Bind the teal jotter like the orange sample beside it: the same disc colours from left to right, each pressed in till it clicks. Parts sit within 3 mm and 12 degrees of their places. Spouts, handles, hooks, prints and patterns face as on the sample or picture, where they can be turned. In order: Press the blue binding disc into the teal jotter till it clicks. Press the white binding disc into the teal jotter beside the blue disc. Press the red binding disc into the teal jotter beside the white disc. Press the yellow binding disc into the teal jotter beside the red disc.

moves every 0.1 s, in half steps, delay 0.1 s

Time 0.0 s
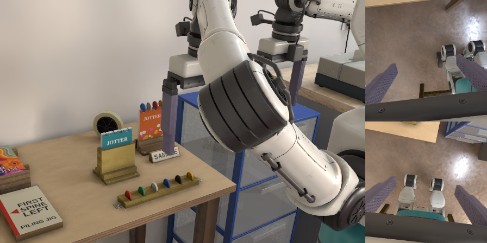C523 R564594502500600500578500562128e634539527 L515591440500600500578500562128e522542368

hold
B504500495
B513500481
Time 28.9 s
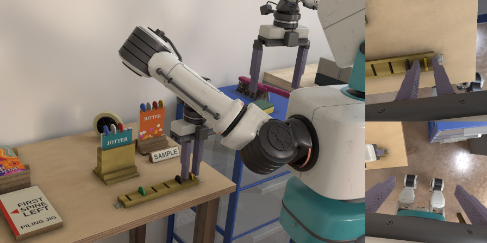C523 R572594540500600500593500538128e646539544 L518659525500600500581500559026e486555468

hold
L500498500501498501474
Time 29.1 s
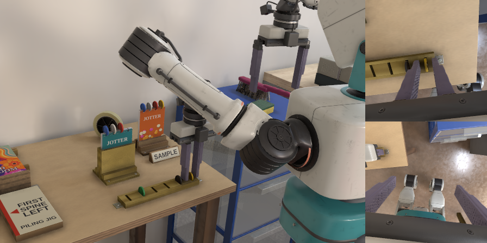C523 R572594540500600500593500538128e646539544 L518660525500600500581500559026e486555468

hold
L500500500500500500500
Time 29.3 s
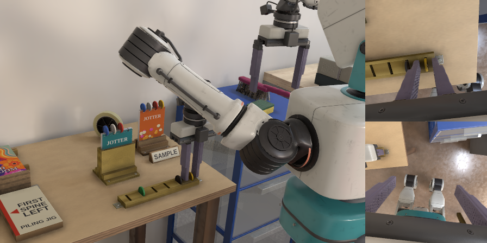C523 R572594540500600500593500538128e646539544 L518660525500600500581500559026e486555468

hold
hold
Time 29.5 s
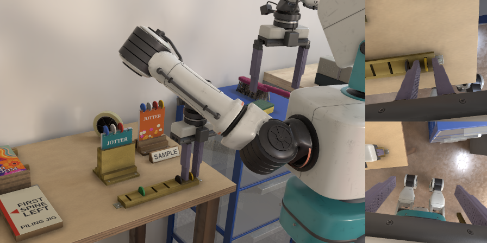C523 R572594540500600500593500538128e646539544 L518660525500600500581500559026e486555468

hold
L500496500
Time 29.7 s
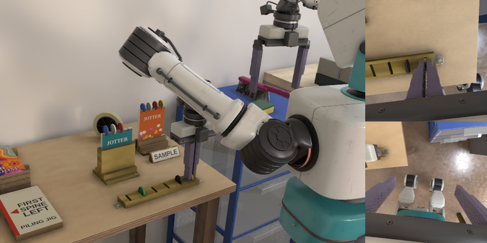C523 R572594540500600500593500538128e646539544 L518660525500600500581500559003e486555468

L500480500
L499462501
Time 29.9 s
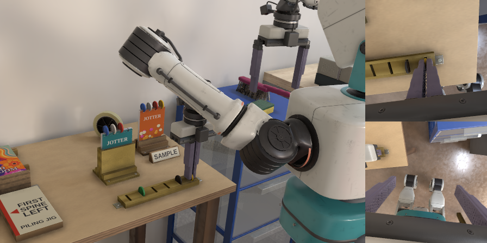C523 R572594540500600500593500538128e646539544 L518660525500600500581500559003e486555468

L489446503
L476436505
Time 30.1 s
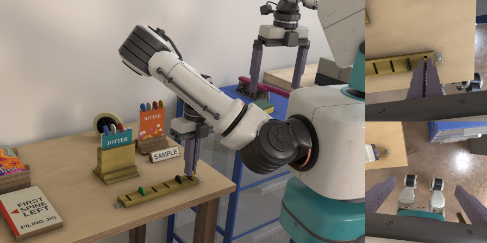C523 R572594540500600500593500538128e646539544 L518656525500600500581500559003e486553466

L463426507
L452416510
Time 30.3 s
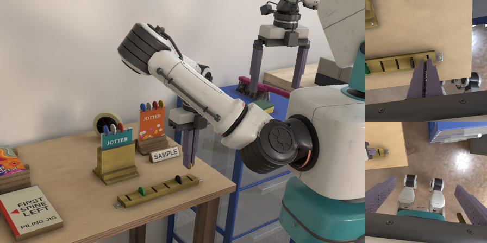C523 R572594540500600500593500538128e646539544 L515649525500600501581500559003e486552462

L445412512
L440416512
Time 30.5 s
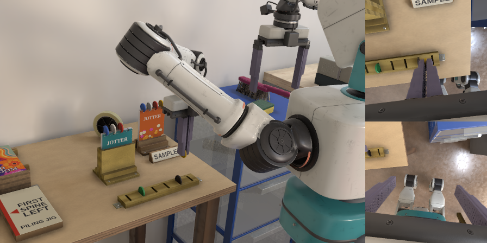C523 R572594540500600500593500538128e646539544 L510639526500600501581499559003e486550458

L433424514
L424432517
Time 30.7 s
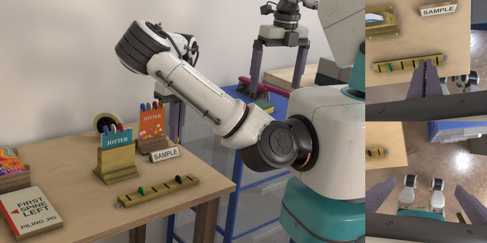C523 R572594540500600500593500538128e646539544 L504630528500600500581499559003e486549455

L414444519
L407458518e496508513
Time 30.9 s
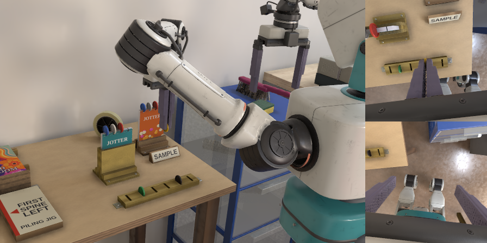C523 R572594540500600500593500538128e646539544 L496622529501600500580499559003e486549455

L404478518e495514520
L410496518
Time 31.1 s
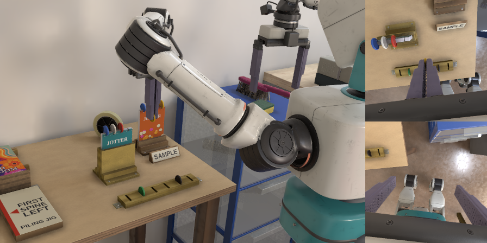C523 R572594540500600500593500538128e646539544 L486617531501600500581499559003e486550456

L437514515
L465524511
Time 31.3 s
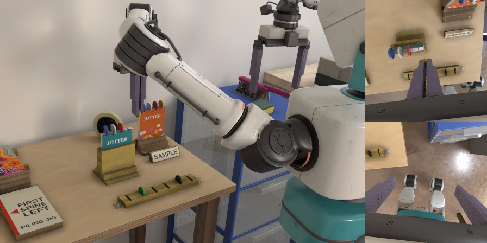C523 R572594540500600500593500538128e646539544 L476616533501600500581499559003e485551459

L485518508
hold
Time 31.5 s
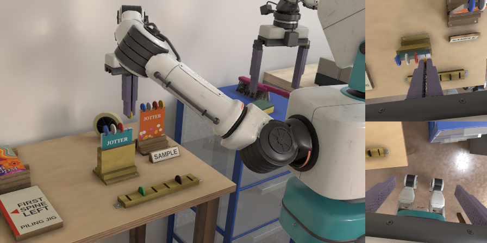C523 R572594540500600500593500538128e646539544 L471619534500600500581500559003e485553461

hold
hold
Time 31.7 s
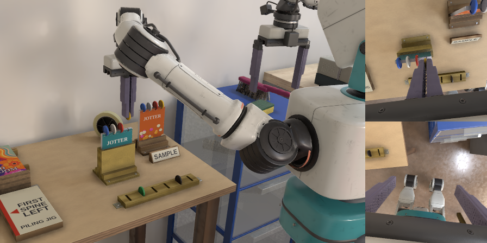C523 R572594540500600500593500538128e646539544 L471620535500600500581500559003e485553461

hold
L500514500500502500500
L503526500
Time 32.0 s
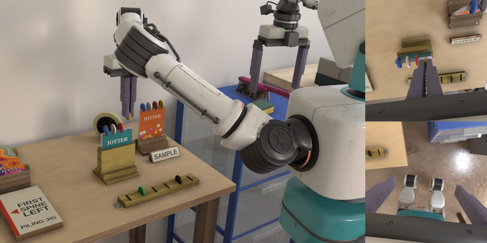C523 R572594540500600500593500538128e646539544 L471620535500600500581500559003e485553461

L501532499500502500500
L500530500
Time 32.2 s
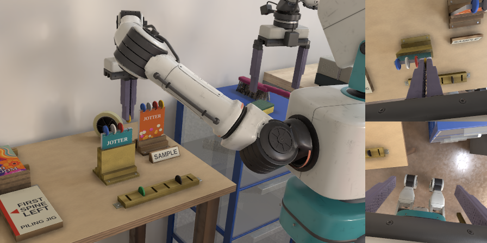C523 R572594540500600500593500538128e646539544 L471622535500600500581500559003e484554461

L500528500
L501524501
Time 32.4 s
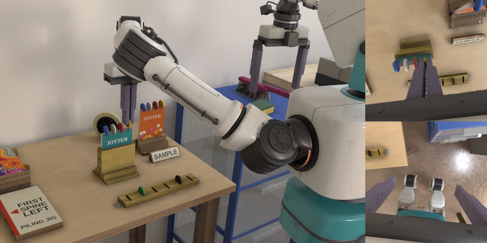C523 R572594540500600500593500538128e646539544 L471626535500600500581500558003e484555461

L501520501
L500520500
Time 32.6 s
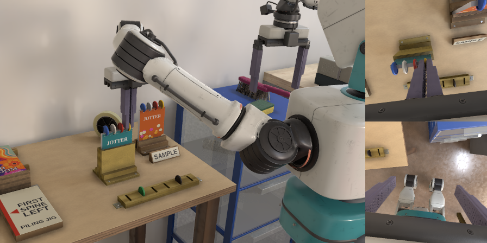C523 R572594540500600500593500538128e646539544 L471628535500600500581500558003e483555461

L500522500
hold
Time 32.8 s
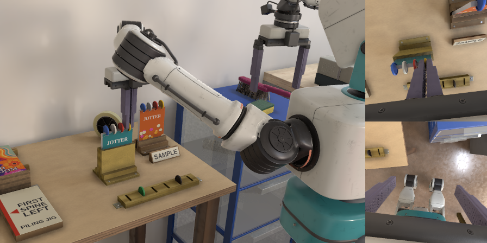C523 R572594540500600500593500538128e646539544 L471628535499600501581500558003e483555461

L499514499
L500504497
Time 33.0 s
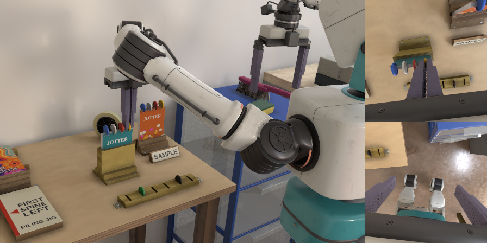C523 R572594540500600500593500538128e646539544 L471628535499600501581500558003e483555461

L500496497
L501490499
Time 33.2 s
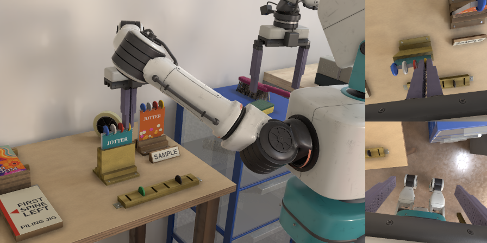C523 R572594540500600500593500538128e646539544 L471628535500600500581500558003e483555461

hold
L501492501
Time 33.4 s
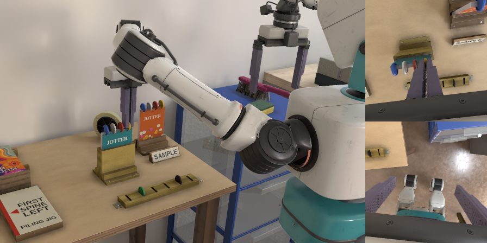C523 R572594540500600500593500538128e646539544 L471627535500600501581500558003e484555461

L500496500
hold
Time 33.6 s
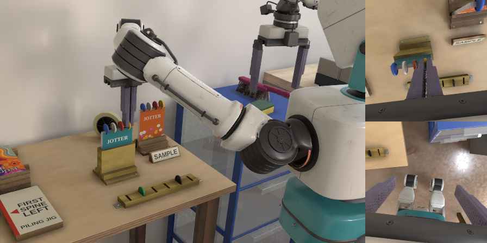C523 R572594540500600500593500538128e646539544 L471627535500600500581500558003e484555461

hold
L501506499
L501512499500500500510
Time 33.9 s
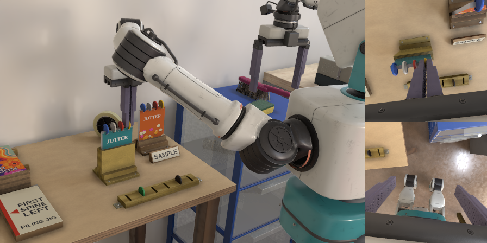C523 R572594540500600500593500538128e646539544 L471627535500600500581500558003e484555461

L500510500
hold
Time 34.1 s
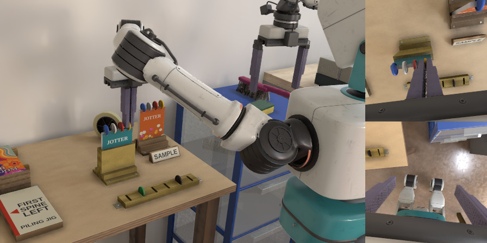C523 R572594540500600500593500538128e646539544 L471628535500600501581500558003e483555460

hold
L500498500
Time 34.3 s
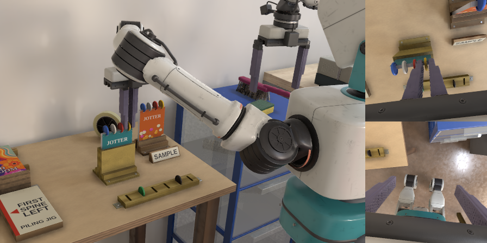C523 R572594540500600500593500538128e646539544 L471628535500600500581500558013e483555461

L503486497
L505470491
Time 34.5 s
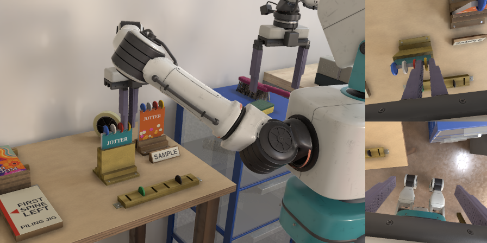C523 R572594540500600500593500538128e646539544 L471628535500600500581500558013e483555461

L512454484
L517444475
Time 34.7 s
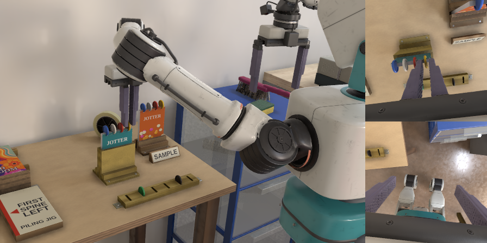C523 R572594540500600500593500538128e646539544 L472625534500600500581500558013e484554460

L528444461
L536450449499500499540e497492451
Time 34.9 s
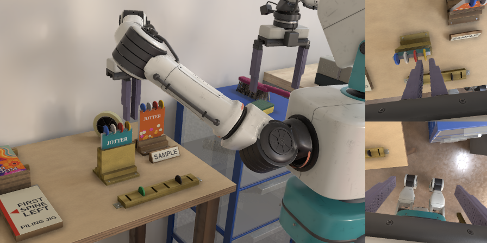C523 R572594540500600500593500538128e646539544 L474619532500600501581500558013e484552457

L538454445499500499540
L536460449500500500540
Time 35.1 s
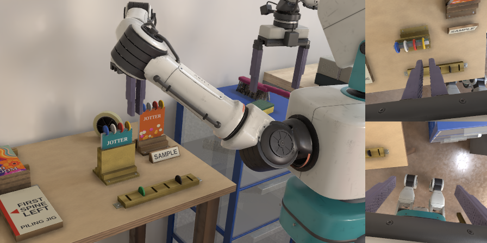C523 R572594540500600500593500538128e646539544 L478613526500600501581500558013e484551451

L530470459499500499540
L520480472499500499537
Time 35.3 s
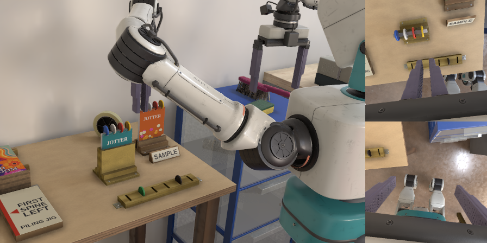C523 R572594540500600500593500538128e646539544 L482609520500600501581500558023e484551445

L509490487
hold
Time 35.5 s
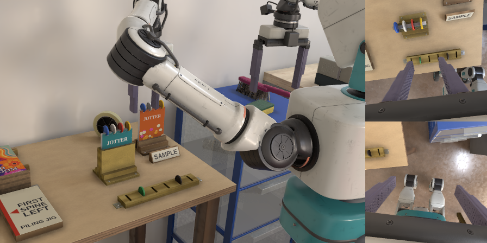C523 R572594540500600500593500538128e646539544 L484606517500600501581500558060e484550442

hold
L500500500
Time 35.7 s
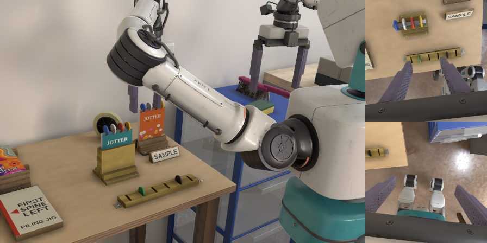C523 R572594540500600500593500538128e646539544 L484606517500600501581500558060e484550442

hold
hold
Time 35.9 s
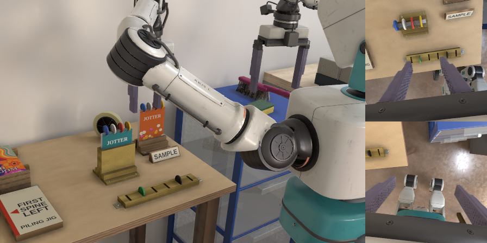C523 R572594540500600500593500538128e646539544 L484606517500600500581500558060e484550442

hold
hold
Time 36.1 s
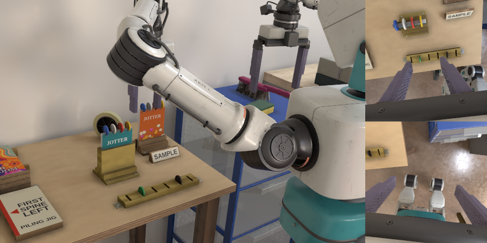C523 R572594540500600500593500538128e646539544 L484606517500600500581500558060e484550442

hold
hold
